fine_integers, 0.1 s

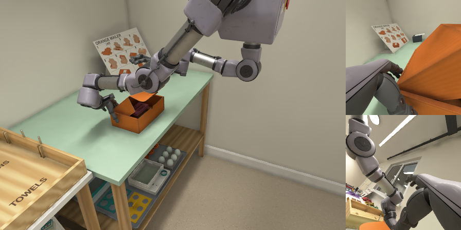R 422 14 990, 38 80 -46, 28 37 88, 96, tips 15 -30 112, 28 124 113, 5 124 113, -18 124 110, -43 118 91. L 547 72 801, -26 -32 -91, -61 79 -11, 90, tips 15 6 124, 25 -99 126, 5 -99 125, -15 -99 122, -39 -97 106. Base. Camera -143 859 1430, 38 -76 -53, -90 -44 -1
42231,1404,98991,6776,24517,15243,9600,1515,-2980,11170,2799,12378,11289,500,12438,11327,-1799,12418,10973,-4332,11797,9051,54711,7192,80119,8627,-26248,3271,8988,1482,562,12409,2527,-9904,12581,500,-9946,12536,-1549,-9941,12168,-3859,-9686,10585,0,0,0

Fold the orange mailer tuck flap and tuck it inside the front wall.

41775,1735,97300,6761,24531,15242,9600,1446,-2998,11148,2784,12380,11286,500,12438,11322,-1829,12460,10952,-4364,11803,9041,54573,7238,80107,8799,-26191,3291,8986,1495,519,12405,2507,-9888,12586,500,-9905,12533,-1532,-9957,12166,-3847,-9711,10625,-11,1,1
